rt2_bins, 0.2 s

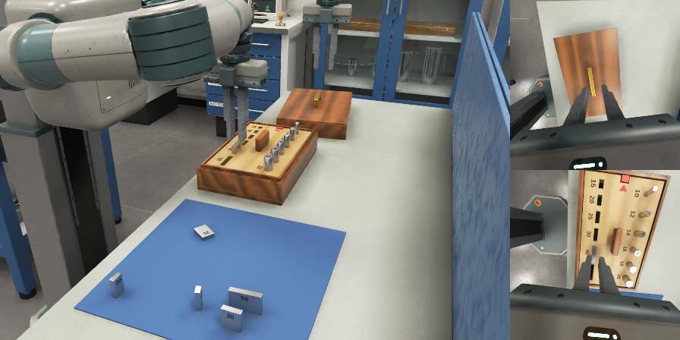R 430 -21 97, 0 0 -100, 100 -6 0, 16. L 531 404 163, 0 0 -100, 99 11 0, 32. Base. Camera 788 -891 484, -30 84 -45, 94 34 0

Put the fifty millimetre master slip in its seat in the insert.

0 140 98 137 128 128 103 213 128 128 128 128 128 128 192 128 128 128
